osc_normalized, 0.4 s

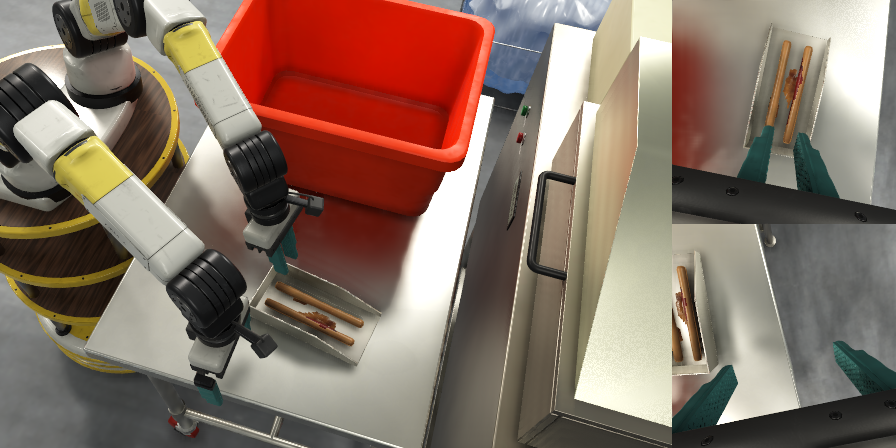R 642 -453 1047, 0 0 -100, 0 -100 0, 110. L 662 -235 1023, 16 -3 -99, -17 -99 0, 25. Camera 865 -743 1982, -12 53 -84, 96 28 4

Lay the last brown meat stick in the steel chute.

[0.000, 0.000, 0.000, 0.000, 0.000, 0.000, -1.00, -0.008, -0.001, 0.010, 0.000, 0.000, 0.000, 0.54]
